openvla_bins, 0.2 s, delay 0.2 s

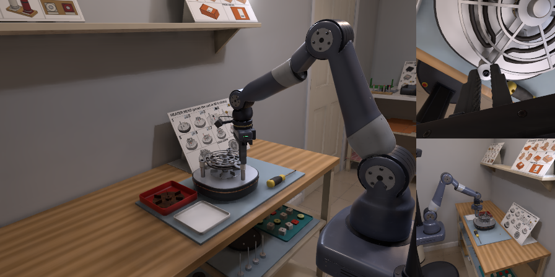R 126 76 1084, 5 95 32, -10 -32 94, 15. Base. Camera 571, -5 -95 -31

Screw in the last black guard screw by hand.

127 128 128 125 41 98 35 128 128 128
